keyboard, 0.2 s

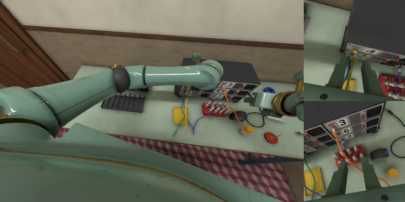R 398 388 234, 12 82 56, 98 0 -22, 27. L 188 438 370, 7 83 56, 99 -1 -13, 28. Base. Camera 1432, 0 86 52, 100 0 0

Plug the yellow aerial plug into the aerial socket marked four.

L> a24 r21 s12 e1
